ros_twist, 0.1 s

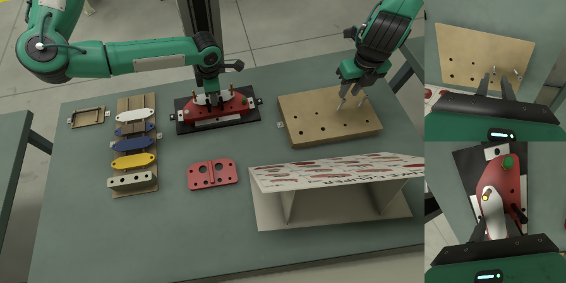R 396 -63 864, 0 -1 -100, 99 -13 0, 43. L 562 317 923, 0 0 -100, 12 99 0, 27. Base. Camera 918 -126 1541, -46 2 -89, 25 96 -11

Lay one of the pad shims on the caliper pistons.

right_twist: {linear: {x: -0.003, y: 0.001, z: -0.004}, angular: {x: 0.00, y: 0.00, z: 0.00}}
right_gripper: {position: 0.054}
left_twist: {linear: {x: 0.000, y: 0.000, z: 0.000}, angular: {x: 0.00, y: 0.00, z: 0.00}}
left_gripper: {position: 0.027}
cmd_vel: {linear: {x: 0.000, y: 0.000}, angular: {z: 0.00}}
